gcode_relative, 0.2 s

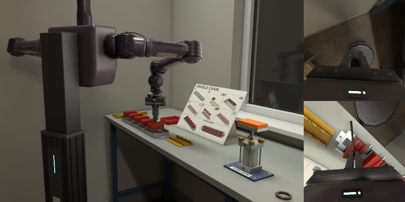R 377 -199 101, -1 0 -100, -24 97 0, 4. L 284 370 141, -1 0 -100, 57 -82 0, 26. Base. Camera -977 -970 471, 85 50 -17, 51 -86 0

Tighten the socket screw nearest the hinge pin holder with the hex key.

T1 G91 G1 X0.6 Y-0.7 Z-0.4 A0.0 B0.1 C22.8 S0.4
